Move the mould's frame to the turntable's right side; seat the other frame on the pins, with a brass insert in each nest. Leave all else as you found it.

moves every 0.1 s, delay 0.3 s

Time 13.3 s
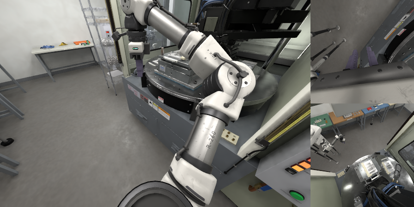C540 R484554356500600500500500600028e546537305 E500540

B556540458
B557541457
B558542456
B559542456
R500500500 B559542455
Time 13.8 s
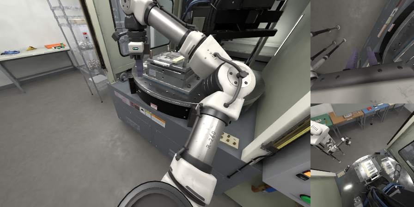C540 R484554356500600500500500600028e546537308 E500540

B560543455
B560543455
B560543455
B559542455
B558542456
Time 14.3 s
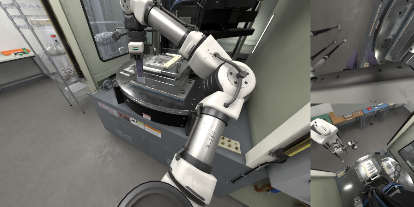C540 R484554356500600500500500600028e546537305 E500540

B557541457
B556541458
B555540459
B553538460
B551537461
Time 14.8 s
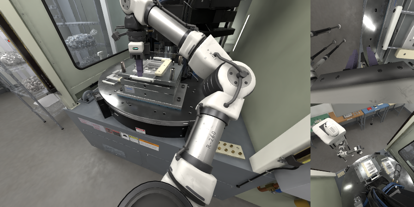C540 R484554356500600500500500600028e546537305 E500540

B549535463
B547534465
B544532466
B541530468
B538528471
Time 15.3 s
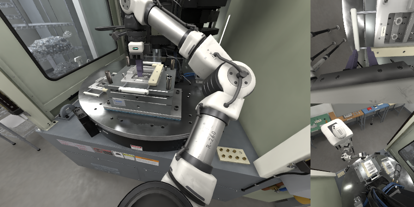C540 R484554356500600500500500600028e546537307 E500540

B535526474
B532524476
B529522478
B525519480
B521516483
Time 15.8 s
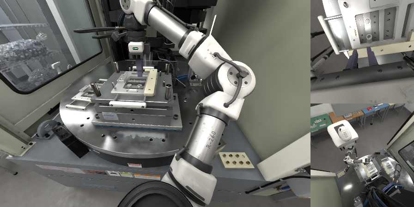C540 R484554356500600500500500600028e546537305 E500540

B518514486
B514511489
B511508492
B507505495
hold
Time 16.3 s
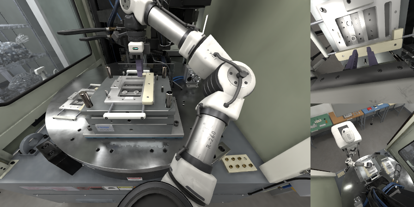C540 R484554356500600500500500600028e546537305 E500540

hold
hold
hold
hold
R496505501500500500530
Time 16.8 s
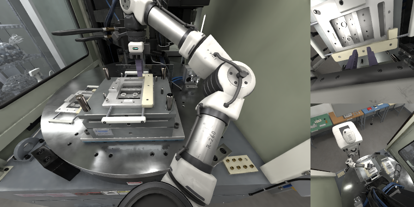C540 R484554356500600500500500600028e546537305 E500540

R492511502500499500500
R487518503500498500500
R484523504500498500500
R485525504e497509508
R488526503500499500500e500509506
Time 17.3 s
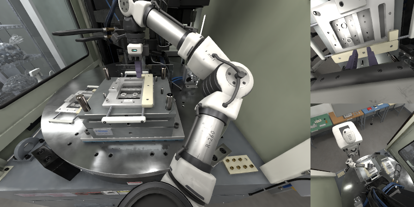C540 R482556356500600500500500600028e546538306 E500540

R494525502e504510504
R498522501e506510502
R501516500
R500510500
R500506499
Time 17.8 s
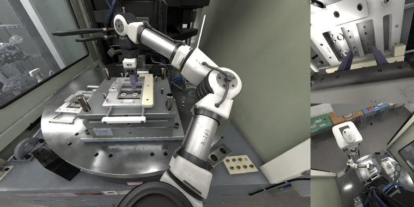C540 R476570358500600500497500600058e545544310 E500540

hold
hold
R500501500500499500500
hold
R500501500500500500525
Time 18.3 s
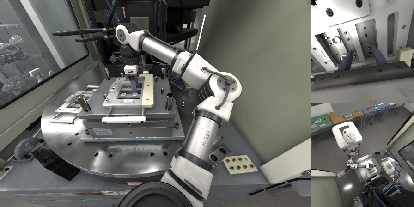C540 R476575358500600500498500600058e547546311 E500540

hold
hold
R500501500
hold
hold
